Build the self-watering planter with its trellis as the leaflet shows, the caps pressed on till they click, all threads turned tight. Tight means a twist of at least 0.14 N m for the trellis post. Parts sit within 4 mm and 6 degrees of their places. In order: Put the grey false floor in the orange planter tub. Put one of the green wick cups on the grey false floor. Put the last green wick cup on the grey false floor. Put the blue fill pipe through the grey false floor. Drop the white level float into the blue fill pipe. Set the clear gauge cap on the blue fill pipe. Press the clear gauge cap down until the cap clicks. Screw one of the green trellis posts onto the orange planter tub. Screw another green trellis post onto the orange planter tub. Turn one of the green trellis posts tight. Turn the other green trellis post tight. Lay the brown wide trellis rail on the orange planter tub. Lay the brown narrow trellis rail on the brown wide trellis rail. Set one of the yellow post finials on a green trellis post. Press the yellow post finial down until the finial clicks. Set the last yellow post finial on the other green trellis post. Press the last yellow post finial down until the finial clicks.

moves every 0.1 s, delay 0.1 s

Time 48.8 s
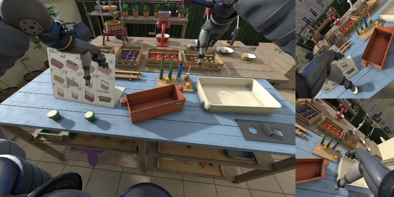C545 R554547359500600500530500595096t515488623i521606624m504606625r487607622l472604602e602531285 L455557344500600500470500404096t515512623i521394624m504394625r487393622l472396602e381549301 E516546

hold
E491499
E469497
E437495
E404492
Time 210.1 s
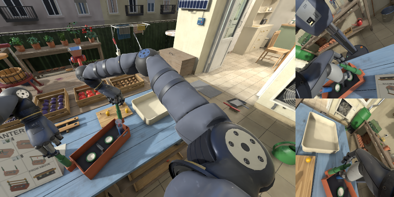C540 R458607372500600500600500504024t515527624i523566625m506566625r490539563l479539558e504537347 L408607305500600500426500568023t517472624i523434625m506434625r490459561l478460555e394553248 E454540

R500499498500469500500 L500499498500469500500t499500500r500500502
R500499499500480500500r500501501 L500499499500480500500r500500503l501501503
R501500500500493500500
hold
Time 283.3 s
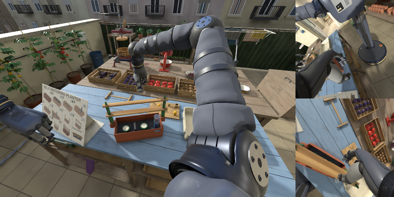C540 R494595386515581444498557582048t515515625i524578625m506578626r490541566l478539559e548516347 L408590305500600500402500521031t516476625i524430626m506430625r490460566l479461559e386546237 E454540

R533496512505504498500e517491492
R537496512505505498500e519491491
R540496512505505499500e521492490
R542495513506505499500e523492488
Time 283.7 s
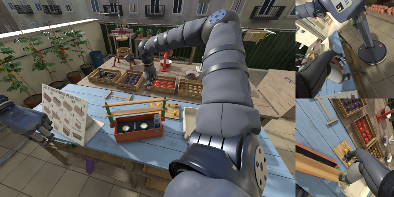C540 R508594392514585449506551586048t515515625i524578625m506578626r490541566l478539559e556512343 L408590305500600500402500521031t516476625i524430626m506430625r490460566l479461559e386546237 E454540

R546494514507505499500e525493487
R548494513507505499500e526494486
R549494513507505499500e527496485
R550494512508504500500e527497484
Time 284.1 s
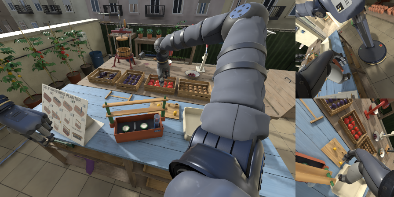C540 R528592397511589457513542590048t515515625i524578625m506578626r490541566l478539559e567509337 L408590305500600500402500521031t516476625i524430626m506430625r490460566l479461559e386546237 E454540

R550495512508503500500e528499483
R550498510508502500500
R549502507507502500500
R547506504507502500500
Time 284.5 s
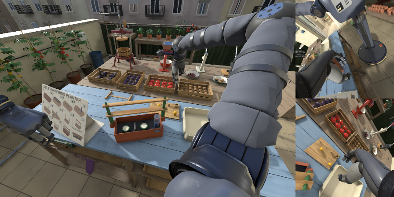C540 R551590403508594467518531593048t515515625i524578625m506578626r490541566l478539559e580509329 L408590305500600500402500521031t516476625i524430626m506430625r490460566l479461559e386546237 E454540

R544509503506501500500e526511484
R540513500505500501500e527516485
R536518498505499501500e525517486
R532522496504498501500e523518487
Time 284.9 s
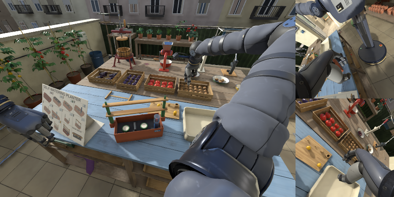C540 R570594404506597476519523596048t515515625i524578625m506578626r490541566l478539559e592514322 L408590305500600500402500521031t516476625i524430626m506430625r490460566l479461559e386546237 E454540

R527525495503497501500e520519489
R520528495503497501500e518522491
R514529494503496501500e516523492
R508530494502494502500e514524494
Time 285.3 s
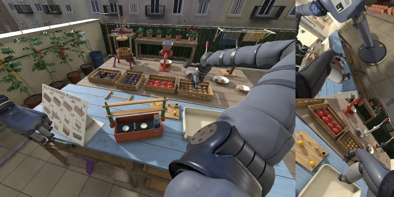C540 R582605402505598482515518597048t515515625i524578625m506578626r490541566l478539559e601523316 L408590305500600500402500521031t516476625i524430626m506430625r490460566l479461559e386546237 E454540

R503531494502494502500e512524495
R498531495502493502500e510525497
R493529495502492502500e508524498
R489528496502492502500e505521500
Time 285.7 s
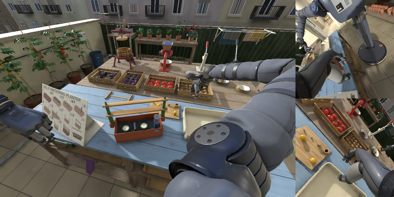C540 R584619400504599485504515599048t515515625i524578625m506578626r490541566l478539559e606534314 L408590305500600500402500521031t516476625i524430626m506430625r490460566l479461559e386546237 E454540

R486526496502492502500e503519501
R483524496503491502500e502519502
R482521497503491501500e501519503
R481519498503492501500e500517503
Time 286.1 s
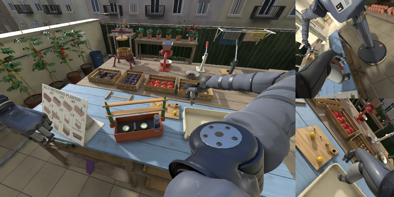C540 R578631398502599489491511599048t515515625i524578625m506578626r490541566l478539559e608543314 L408590305500600500402500521031t516476625i524430626m506430625r490460566l479461559e386546237 E454540

R480517498503492502500e499515504
R480514498502491502500e498513505
R481511499502492501500e498511505
R483510499503493501500e498510504
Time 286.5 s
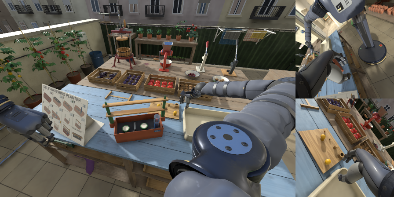C540 R569639398501600493477507597048t515515625i524578625m506578626r490541566l478539559e607549316 L408590305500600500402500521031t516476625i524430626m506430625r490460566l479461559e386546237 E454540

R483508500503493501500e498509503 Le500501501
R485506500502494501500e497508502
R487505500502495501500e498505502
R490504499502496500500e498505502
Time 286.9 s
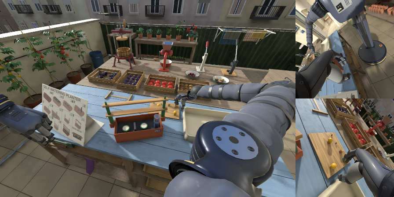C540 R561642398500600497467503594048t515515625i524578625m506578626r490541566l478539559e606553318 L408590305500600500402500521031t516476625i524430626m506430625r490460566l479461559e386546237 E454540

R491503499501497500500e499504501
R493502500501497501500
R496501500
hold
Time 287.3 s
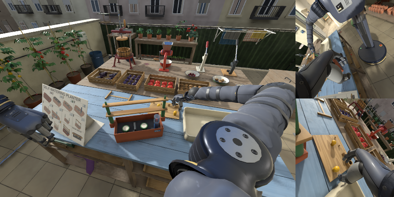C540 R557644398500600500462500593048t515515625i524578625m506578626r490541566l478539559e606555319 L408590305500600500402500521031t516476625i524430626m506430625r490460566l479461559e386547237 E454540

hold
R500505500t500503500i500496500m500497500
R500510499500499499500t500505499i500498500m500498499
R500510500t500503500i500497500m500497500
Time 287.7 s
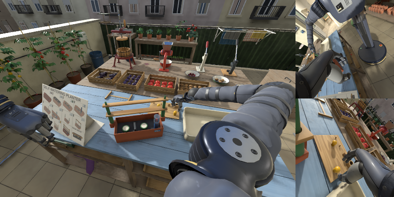C540 R557646398500600500461500592045t515517625i524577625m506577625r490541566l478539559e605555320 L408590305500600500402500521031t516476625i524430626m506430625r490460566l479461559e386547237 E454540

R500508500t500503500m500498500
R500505500t501507499i500496500m500496499r500500498l501500498
R500503500t500499500i500499500m501500500r500499500l501500500
Ri500501500m500501500
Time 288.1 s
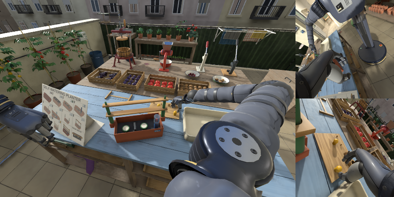C540 R557649398501600500461500592035t516523624i524573625m506573625r490541565l479539558e604555321 L408590305500600500402500521031t516476625i524430626m506430625r490460566l479461559e386547237 E454540

hold
Ri500501500r500500501l500500501
hold
R501501499
R501507500501501500500
R501513500
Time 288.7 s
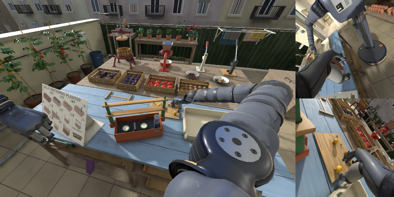C540 R557649398501600500461500592041t515519624i524575625m506575625r490540566l479539560e604555322 L408590305500600500402500521031t516476625i524430626m506430625r490460566l479461559e386547237 E454540

R500515500500501501500e492498511
R500516500t500504500i500496500m500496500e490497512
R501515500t500505500e491499510
R500511500t500505500i500495500m500496500
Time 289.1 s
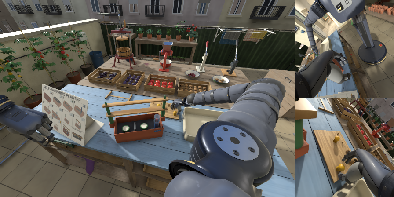C540 R557656398500600500462500593039t515519624i524574625m506574625r490540566l479539560e600555326 L408590305500600500402500521031t516476625i524430626m506430625r490460566l479461559e386547237 E454540

R500506500t500504500i500496500m500496500
Rt500504500i500496500m500496500
Rt500504500i500496500m500496500
Rt500504500i500496500m500496500
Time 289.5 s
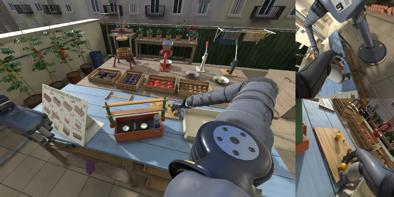C540 R557659398500600500462500593028t515525624i524568625m506568625r490540566l479539560e599555328 L408590305500600500402500521031t516476625i524430626m506430625r490460566l479461559e386547237 E454540

Rt500504500i500496500m500496500
Rt500504500i500495500m500496500
Rt500499500i500497500m500498500
Rt500506498m500499499r500500499l500500499
